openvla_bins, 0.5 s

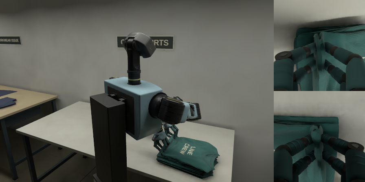R 176 394 1329, 23 96 16, -82 10 57, 5, tips 18 -12 129, 19 9 127, -19 10 129, -19 -11 130. L 279 343 1489, 44 90 1, 73 -35 -59, 4, tips 19 12 129, 19 -9 128, -19 -10 128, -19 10 130. Base. Camera 865, -2 -95 -30

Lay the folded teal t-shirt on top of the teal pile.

118 126 134 129 127 130 89 128 100 137 128 164 143 128 164 143 128 90 144 118 126 134 127 127 129 90 128 157 137 128 92 143 128 92 143 128 166 144 128 128 128
